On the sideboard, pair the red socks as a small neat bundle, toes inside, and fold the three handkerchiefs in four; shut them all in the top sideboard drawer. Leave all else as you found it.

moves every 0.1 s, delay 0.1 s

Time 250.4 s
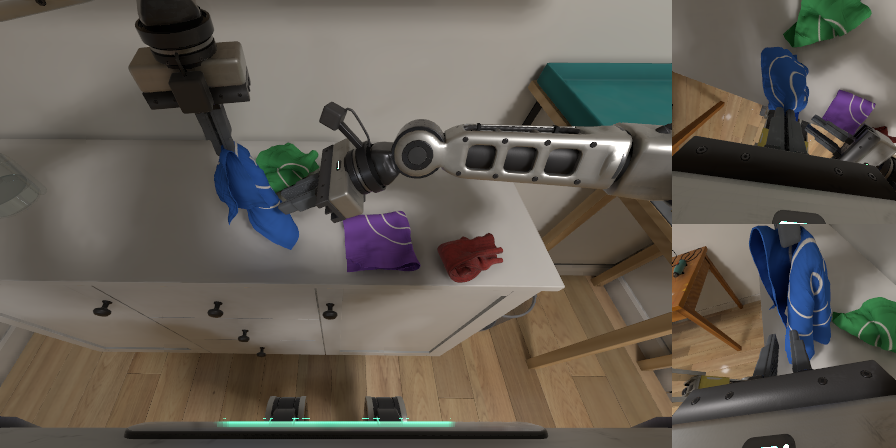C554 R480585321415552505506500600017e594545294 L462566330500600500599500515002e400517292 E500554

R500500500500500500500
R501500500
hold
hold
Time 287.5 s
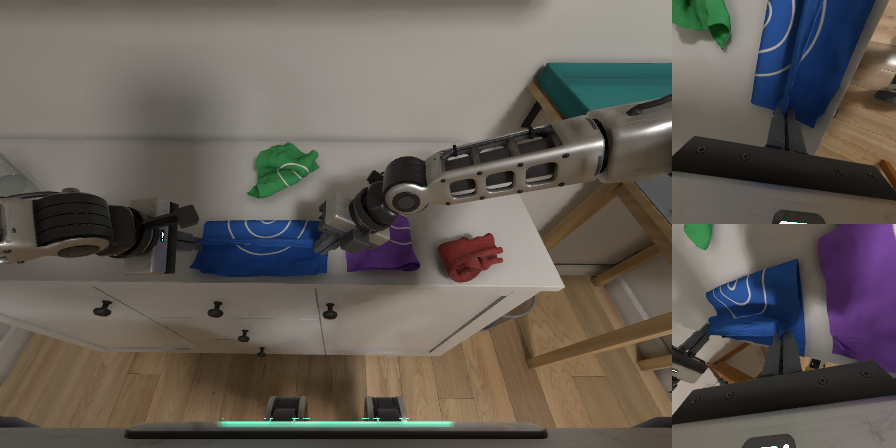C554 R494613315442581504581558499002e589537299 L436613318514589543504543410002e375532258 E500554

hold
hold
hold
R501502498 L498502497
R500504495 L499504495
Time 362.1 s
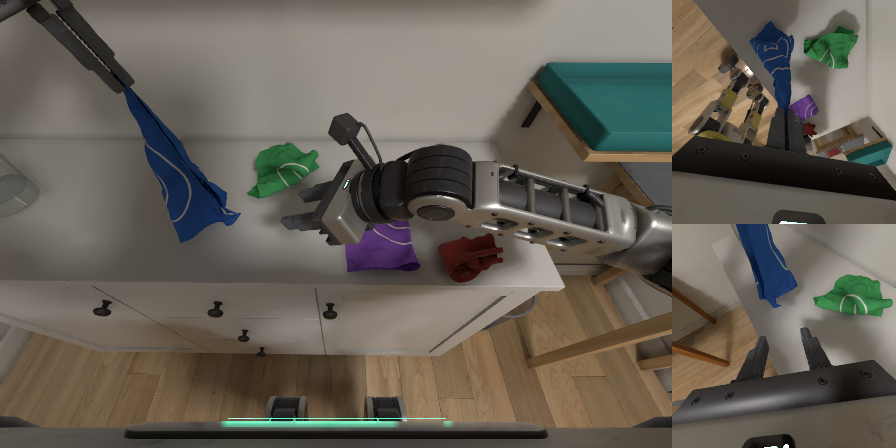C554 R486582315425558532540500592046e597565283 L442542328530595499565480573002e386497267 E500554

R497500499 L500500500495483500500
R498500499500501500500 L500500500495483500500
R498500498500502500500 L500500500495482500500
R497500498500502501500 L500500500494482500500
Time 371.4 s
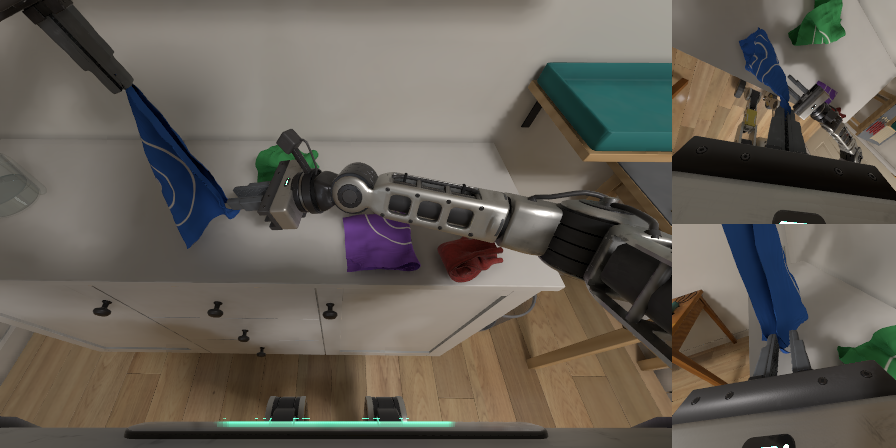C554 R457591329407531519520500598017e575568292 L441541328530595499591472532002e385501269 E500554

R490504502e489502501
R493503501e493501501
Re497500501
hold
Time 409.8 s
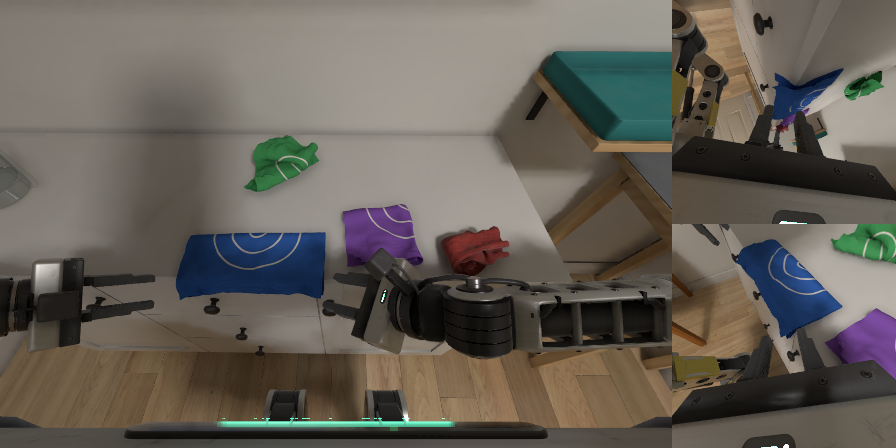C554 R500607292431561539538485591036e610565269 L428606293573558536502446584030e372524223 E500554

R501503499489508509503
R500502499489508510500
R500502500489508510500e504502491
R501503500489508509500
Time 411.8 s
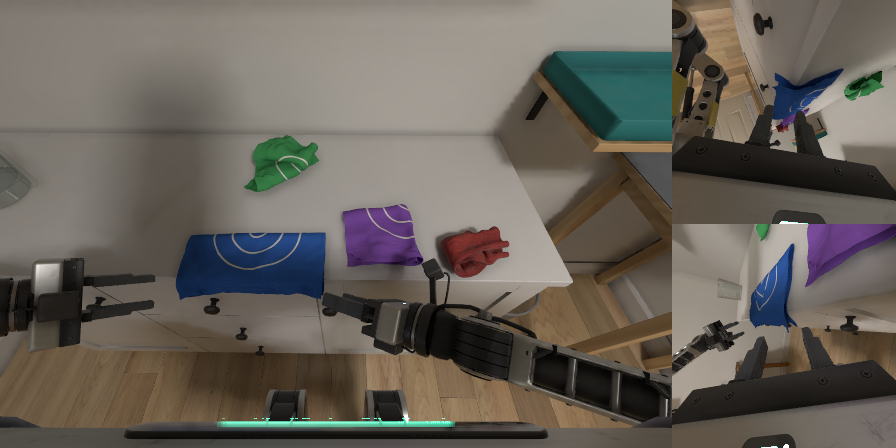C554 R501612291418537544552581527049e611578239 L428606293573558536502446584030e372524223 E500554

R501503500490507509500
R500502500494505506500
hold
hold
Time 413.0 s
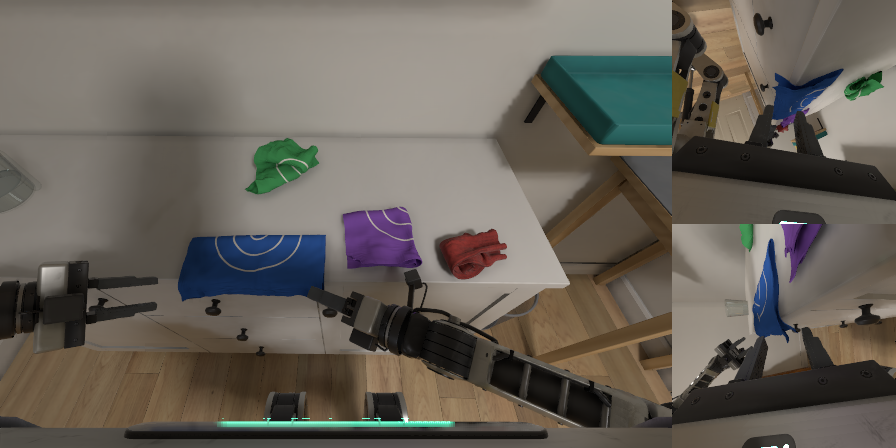C554 R493619295419534547543590510049e601587237 L428608293573558536502446584030e371525224 E500554

hold
hold
hold
R500498500500500500460
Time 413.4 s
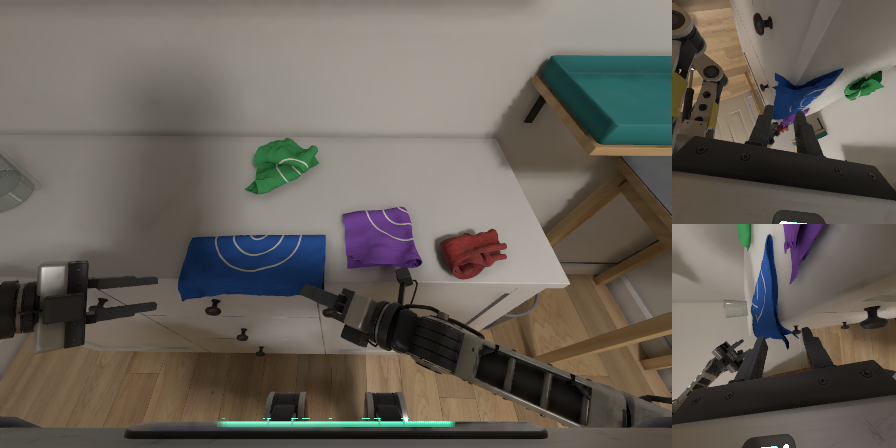C554 R491620296419534547543590509049e598589238 L428608293573558536502446584030e371525224 E500554

R500496500500500500460
R500497500500500500471
hold
hold
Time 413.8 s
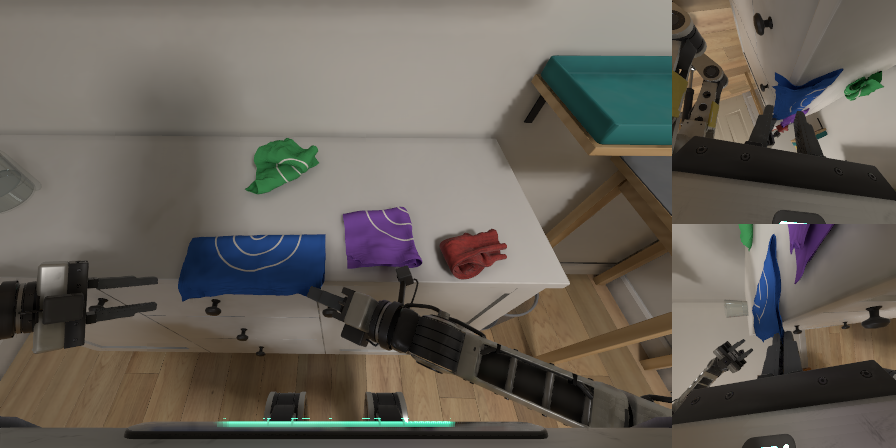C554 R491619296419534547543590509003e599589238 L428608293573558536502446584030e371525224 E500554

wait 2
R499493502500500493500e498493508 L498494502504506502503e499494504
R497487504499500485500e495493517 L495488503508513504505
R496484505499500482500 L494486504509516506500
R496485504499500482500 L494487504508516506503
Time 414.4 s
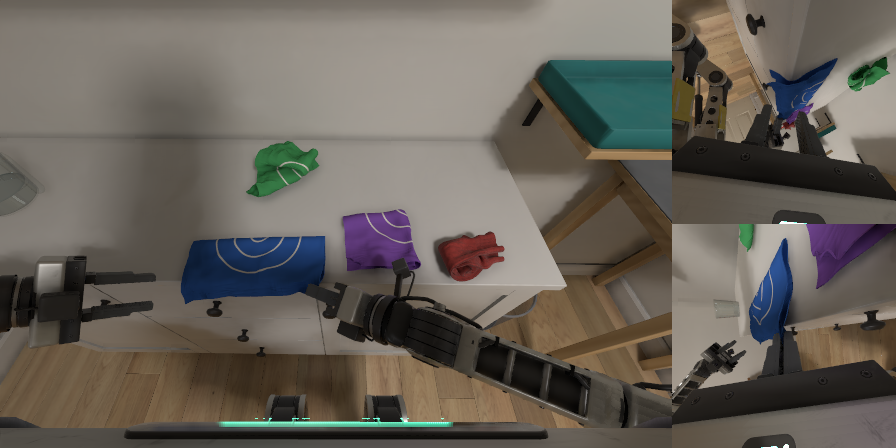C554 R490617298424545547555583509003e598589241 L427607293575559531514440579035e371525225 E500554

R497484504500500483500 L493486504508515506500
R497484504500500482500 L493486504509515506500
R496484504499500482500 L494485503509516506500
R496484505499499483500 L495486503508516506504
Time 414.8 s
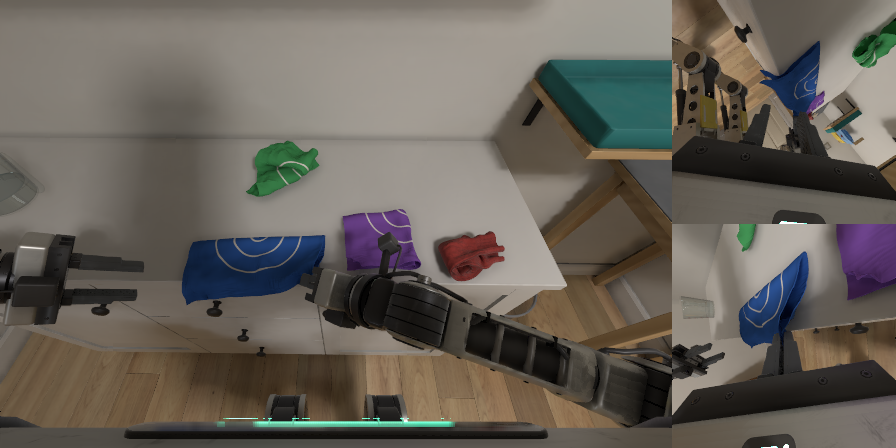C554 R488610299438563546574566508003e591591252 L424601295575562522537433564038e371525225 E500554

R496483506501494486500e480494535 L497486506507514505500
R495480508502488490500 L499486508507513504500
R494479509502485492500 L500486508507513505500
R493479510502485493500 L501487507507513505503
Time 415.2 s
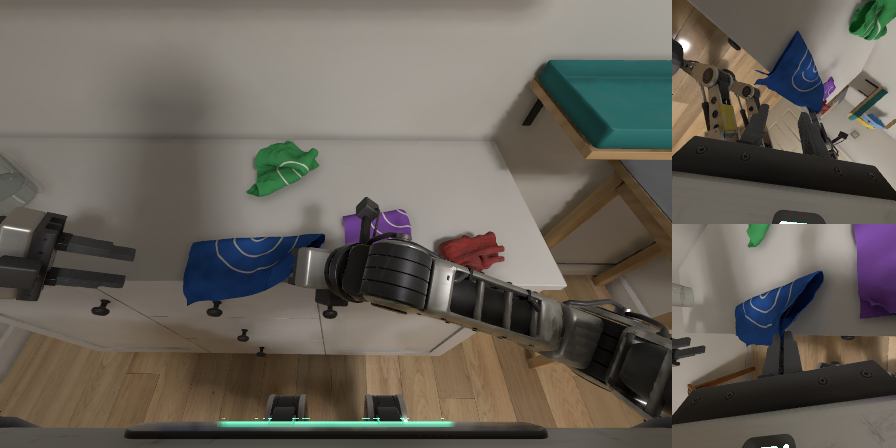C554 R486602302446573541584551519003e583589266 L423595298574566513554430547042e371525227 E500554

R492479509502485493500 L501487507507513504500
R493479509502485492500 L500487508507512504500
R493479509502485493500 L500486508507512505500
R493479509502485493500 L501486508507513505503
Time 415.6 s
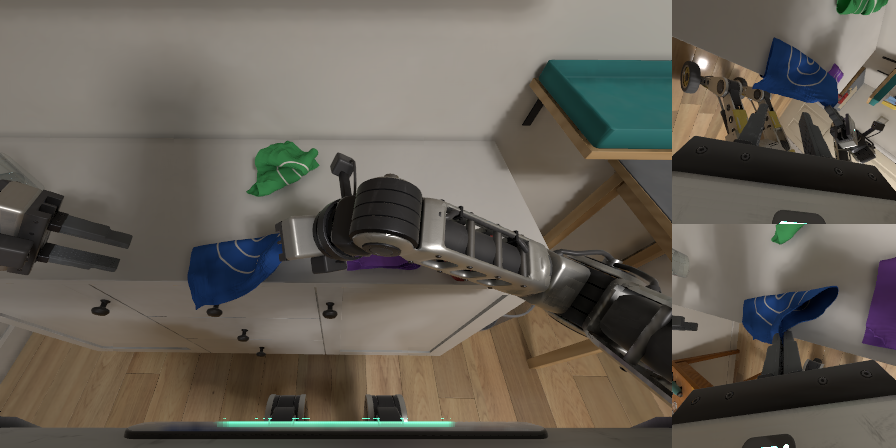C554 R483593306446578531582541539003e578581279 L423589301571570507566430528045e371526230 E500554

R493479509502485493500 L501487508507513504500
R493478510502485493500 L500487508507512504500
R493478509503486493500 L500486507507512505500
R493479508503486493500 L500486507507513505500
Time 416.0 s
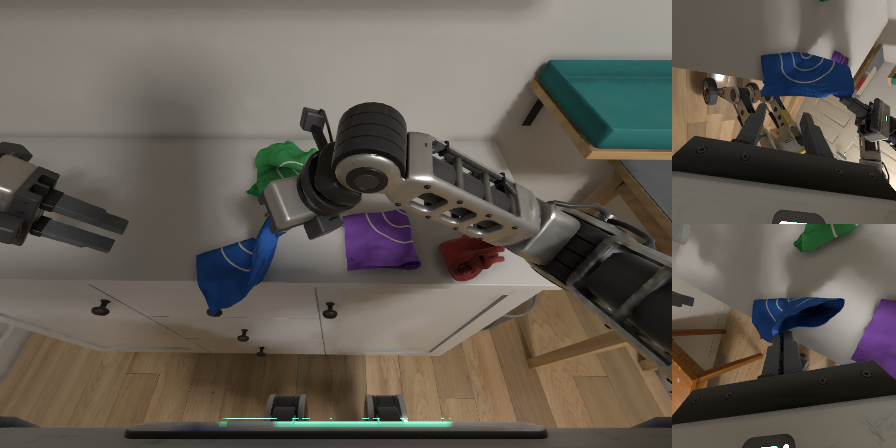C554 R480584310449583521575532558003e573572290 L423583304567574501574433508048e371527234 E500554

R496482507502487494500 L502487508509512502500
R500485506501489495500 L503489509510512500503
R502487505502490495500 L504489508511512499500
R502487505502490495500 L504488508512512498500
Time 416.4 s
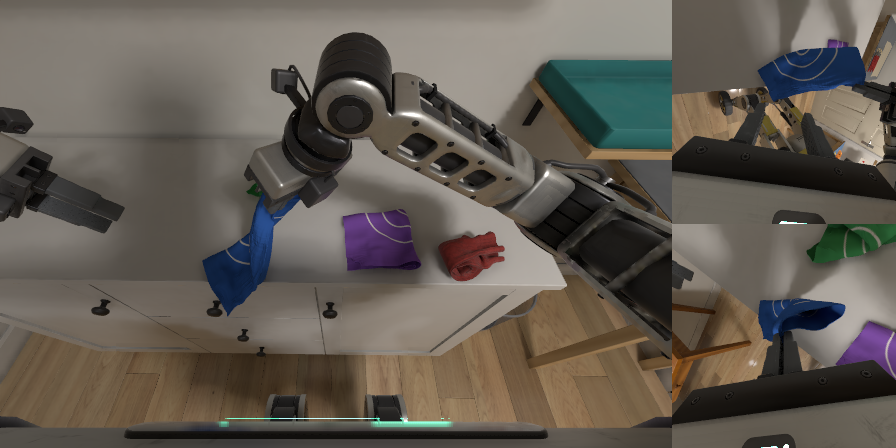C554 R479577313453587515566524571003e568563297 L424578308565576499575436485051e371528238 E500554

R502487505501490495500 L503488508512512498500
R502487505501490495500 L503489508511512499500
R502487505502490495500 L503489508511511499500
R501487505502490495500 L504488508511511498500
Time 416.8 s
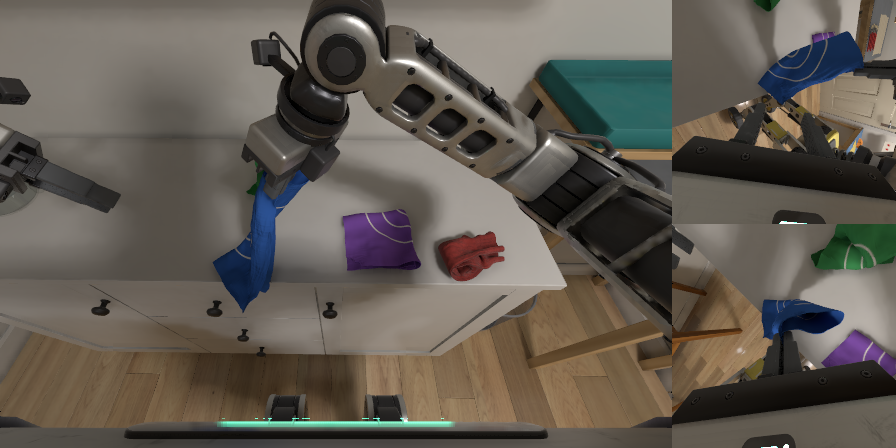C554 R480571315458590510556517581003e566557300 L426573311566575500569439461051e371528241 E500554

R502487505502490495500 L504488508511512498500
R502487505501490496500 L504488509512512499500
R502487505501491496500 L503488509512512499500
R502486505502491495500 L503489508511512499500
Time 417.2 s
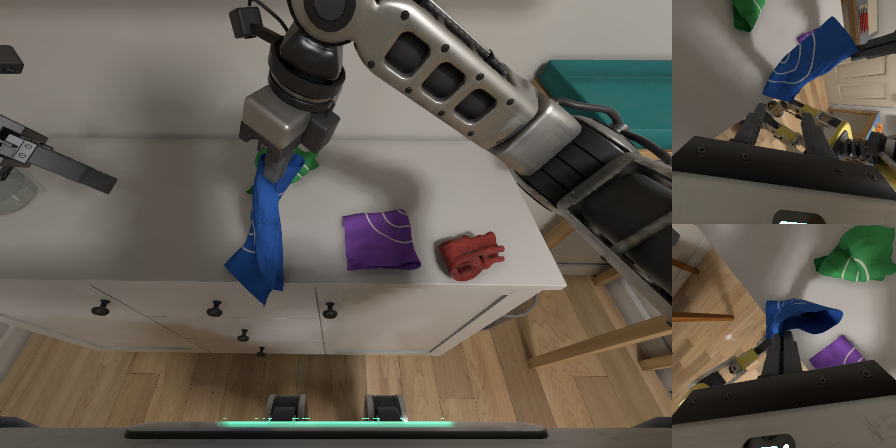C554 R481565317463593506544512589003e563551303 L427567315568573501559446440051e371528244 E500554

R502486505502490495500e497478506 L503489508511511499500
R501487505501490495500e500474506 L504489508511511498500
R503489504501491496500e500479504 L505489506511512498500
R503490503501492497500e497484503 L506491505511511499500
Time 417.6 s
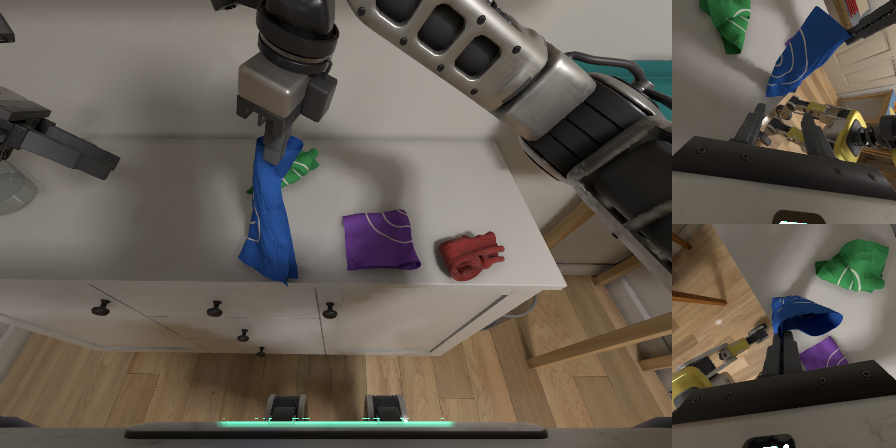C554 R481560319469595503532507594003e562542306 L429563318570571501545456422051e372528247 E500554

R504490502501493497500e499487502 L507491504511511499500
R504490501501494497500e499485502 L507491504511511499500
R504490502501494497500e499483502 L507491504511511499500
R504491502501493497500e501485501 L507492503511511499500e500499506
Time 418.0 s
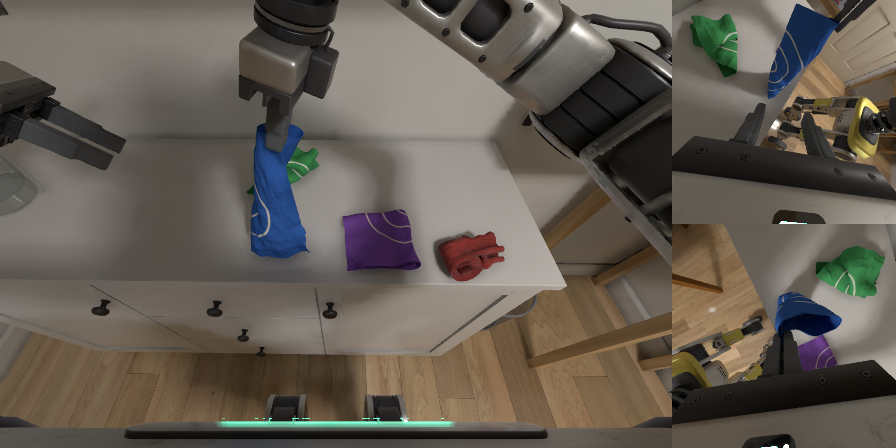C554 R483555320473596502523505597003e561535307 L432559320572570501531470410051e373528250 E500554

R504490502501493497500e500484501 L507491503511512498500e500497506
R504490502501494497500e500482501 L507491504511511498500
R504491502502494496500e500484500 L506492504511511499500
R504491502502493496500e498486500 L506492504511511499500
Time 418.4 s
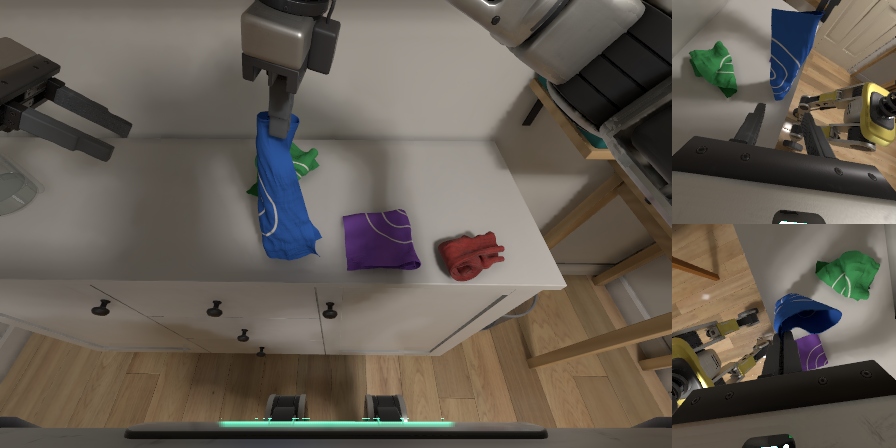C554 R485551321478597501513502599003e562528307 L435555321573568500514485402051e373528253 E500554

R504490501501493497500e500484499 L507491504511511499500
R504491502501494497500e500485499 L507492503510510499500e502500507
R503494502500496498500e500491499 L504495502506507499500
R500497500e499497500
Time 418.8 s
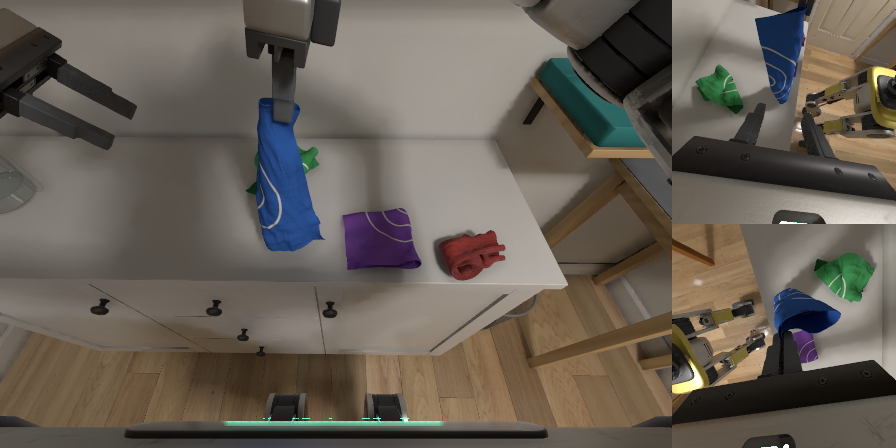C554 R487547322482598501504500600003e561521307 L437551323574567499498500400051e374528256 E500554

L500500500
hold
hold
hold
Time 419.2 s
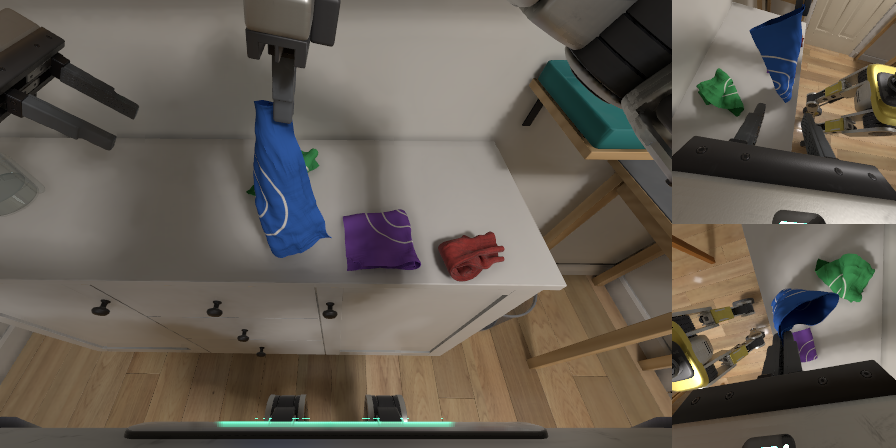C554 R486547322483598500503501600003e561521307 L438551323574567498497500400051e374528257 E500554

hold
hold
hold
hold
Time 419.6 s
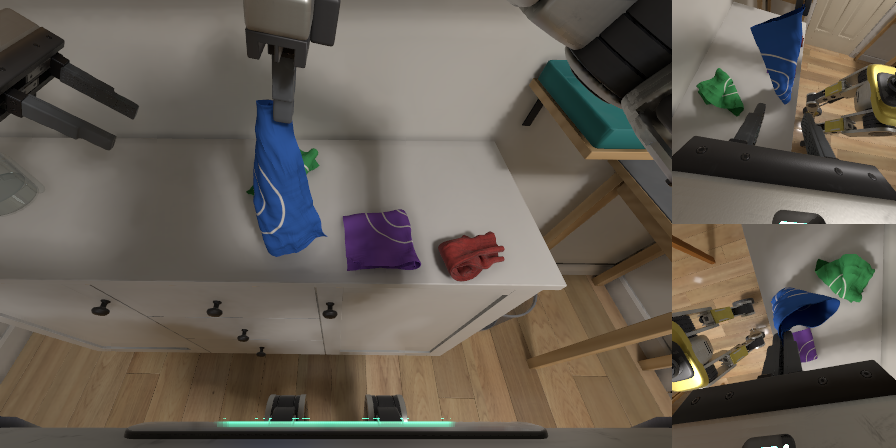C554 R486547322483598500503501600003e561521307 L438551323574567498497500400051e374528256 E500554

hold
hold
hold
hold
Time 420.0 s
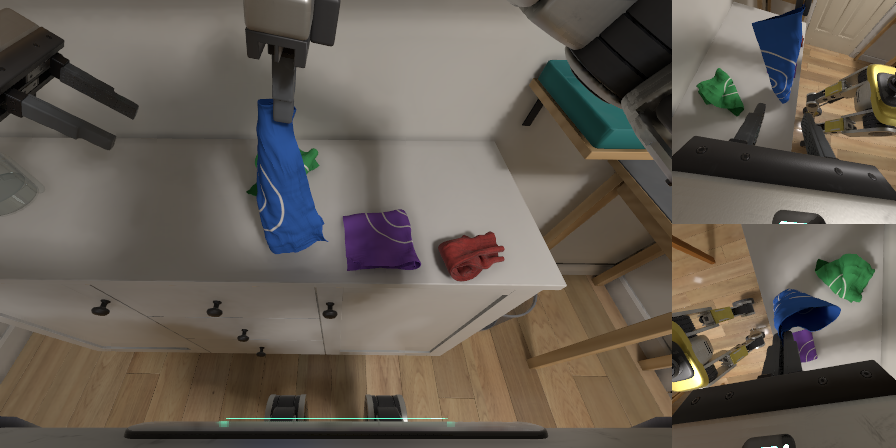C554 R486547322483598500504501600003e561521307 L438551323574567498497500400051e374528256 E500554

hold
hold
hold
hold
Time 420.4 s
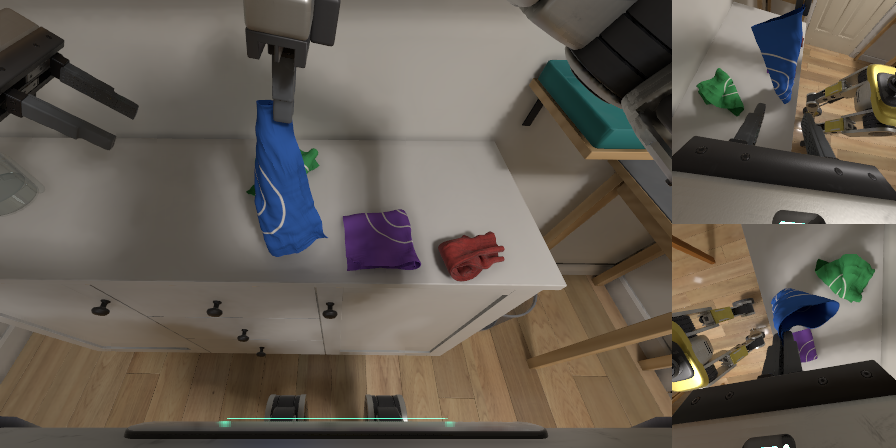C554 R486547322483598500504501600003e561521307 L438551323574567498497500400051e374528256 E500554

hold
hold
hold
R500500500502493500500e504495499
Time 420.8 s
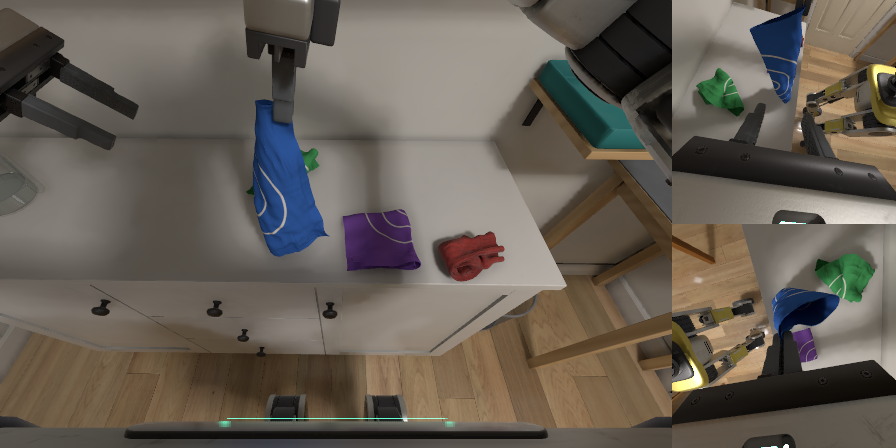C554 R486547322483598500504501600003e561521307 L438551323574567498497500400051e374528256 E500554

R500501501503486500500e503491499 L501500501
R500501501503484500500
R499500501503484500500 L501500502500501499500
R499501500503484500500 L501500502
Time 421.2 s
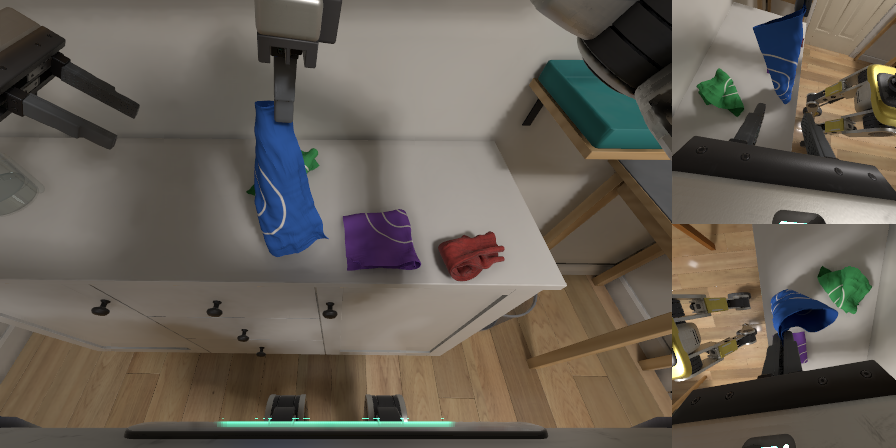C554 R486548322482598500485497599003e562519307 L438551323575567498497500400051e374528257 E500554

R499501500503484500500 L502500501
R500500500503484500500
R500500501503484500500 L501500501
R499501501502484500500e499499500 L501500501
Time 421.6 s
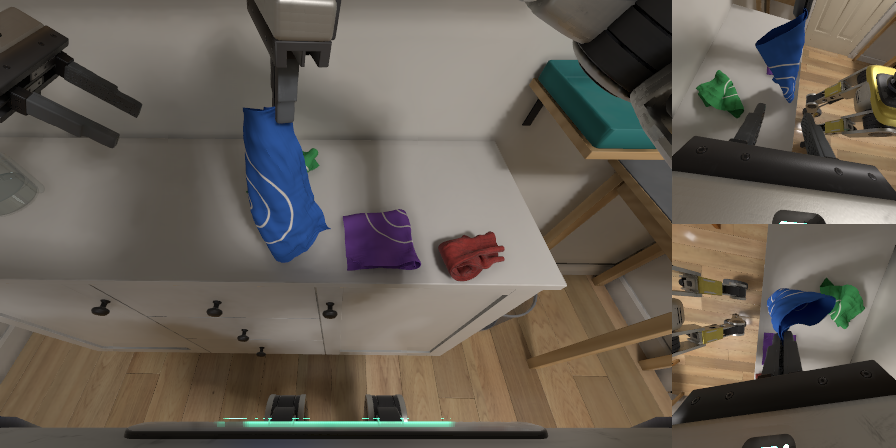C554 R486548322483598501462493592003e561519307 L438551324575566497496500400051e375528258 E500554

R499501501502484500500 L501500501500501499500
R499500500503484500500 L502500501
R500500500503484500500
R500501500503483500500 L501500502
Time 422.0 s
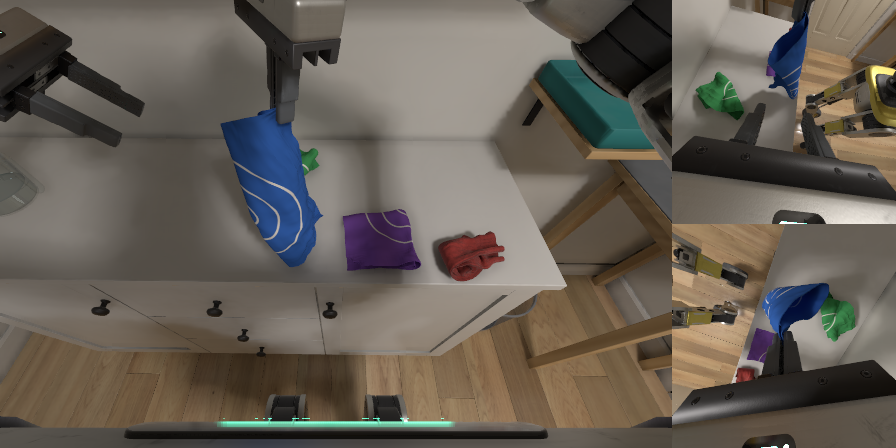C554 R486548322483598500441489580003e561519307 L439551324576565497495500400051e375528258 E500554

R499501501503484500500
R499500501503484500500 L501500501500501499500
R499500501503484500500 L501500501
R500501501503484500500 L501500501
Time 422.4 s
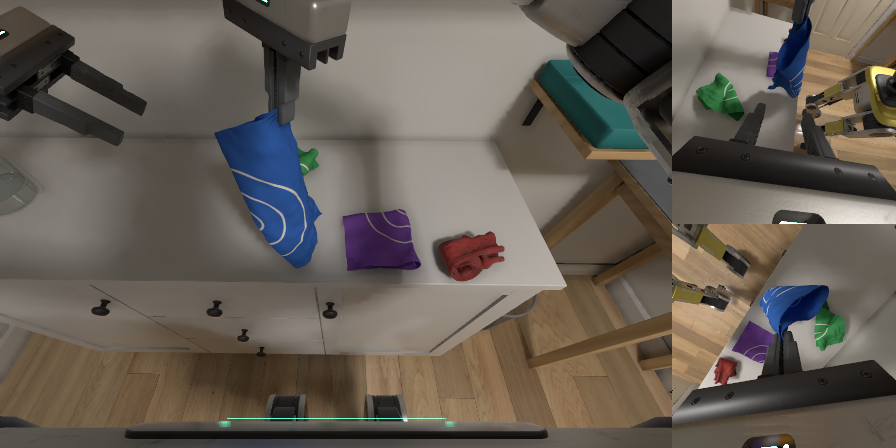C554 R486548323483598500424486563003e561520307 L439551325576565496495500400051e375528259 E500554

R500501501503484500500 L501500501
R500500500503484500500 L501500501
R499500500503485500500 L501500501500501499500
R499501500501491500500 L501500501
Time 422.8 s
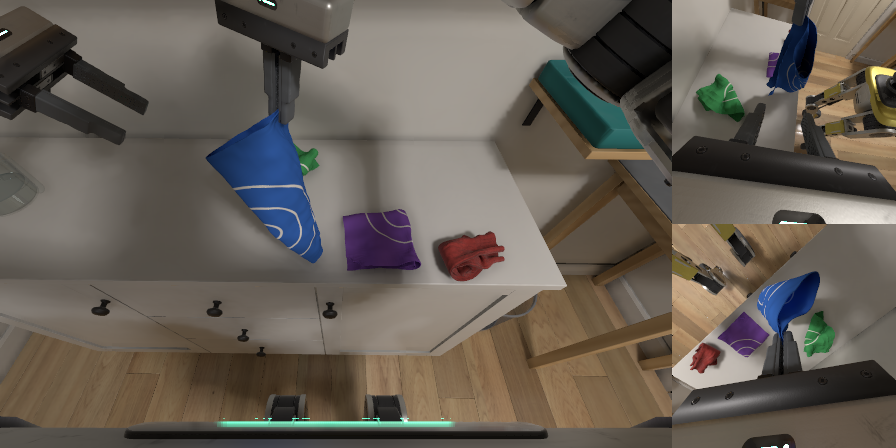C554 R485548323483598501411484543003e560521307 L440551325576565496495500400051e375528260 E500554

R500501500500497500500
R500500500
hold
hold
